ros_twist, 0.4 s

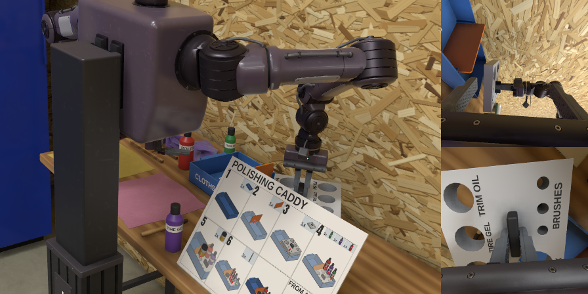R 438 -180 141, 0 0 -100, -60 80 0, 14. L 331 177 204, 70 -71 0, 0 0 100, 110. Base. Camera -707 -1033 846, 64 66 -39, 74 -67 8

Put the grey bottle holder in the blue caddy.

right_twist: {linear: {x: 0.009, y: 0.073, z: 0.000}, angular: {x: 0.00, y: -0.01, z: 0.61}}
right_gripper: {position: 0.000}
left_twist: {linear: {x: 0.000, y: 0.001, z: 0.000}, angular: {x: 0.00, y: 0.00, z: 0.00}}
left_gripper: {position: 0.110}
cmd_vel: {linear: {x: 0.000, y: 0.000}, angular: {z: 0.000}}
